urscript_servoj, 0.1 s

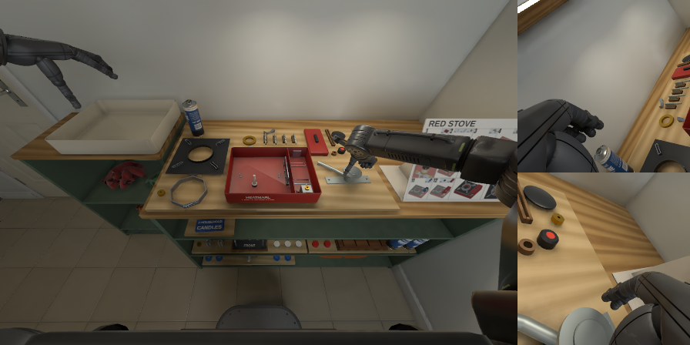R joints 99 50 -119 90 58 -75 108, 583 -363 90, 0 0 -100, 53 -85 0, 81, tips 13 -9 104, 20 87 105, 5 88 105, -8 34 55, -18 33 49. L joints 144 76 -119 94 118 -59 -15, 522 361 408, 26 -16 -95, -81 50 -31, 81, tips 13 10 103, 18 -89 104, 3 -90 105, -11 -90 102, -24 -88 86. Torso joints 748. Base. Head 0 48. Camera 132 1 566, 67 0 -74, 0 -100 0
servoj([1.7234, 0.8723, -2.0842, 1.5722, 1.0066, -1.3121, 1.8896]) # right
rq_move(0) # right
set_thumb([0.013, -0.009, 0.104]) # right
set_index([0.020, 0.087, 0.105]) # right
set_middle([0.005, 0.088, 0.105]) # right
set_ring([-0.008, 0.034, 0.055]) # right
set_little([-0.018, 0.033, 0.049]) # right
servoj([2.5120, 1.3285, -2.0778, 1.6429, 2.0534, -1.0347, -0.2703]) # left
rq_move(0) # left
set_thumb([0.013, 0.010, 0.103]) # left
set_index([0.018, -0.089, 0.104]) # left
set_middle([0.003, -0.090, 0.105]) # left
set_ring([-0.011, -0.090, 0.102]) # left
set_little([-0.024, -0.088, 0.086]) # left
set_torso([0.748])
set_base([0.000, 0.000, 0.0000])
set_head([-0.0005, 0.8363])

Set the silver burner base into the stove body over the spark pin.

servoj([1.6925, 0.8600, -2.0998, 1.5586, 0.9878, -1.2822, 1.9167]) # right
set_little([-0.018, 0.033, 0.050]) # right
servoj([2.5108, 1.3318, -2.0791, 1.6468, 2.0515, -1.0324, -0.2703]) # left
set_torso([0.749])
set_base([0.000, 0.000, -0.0001])
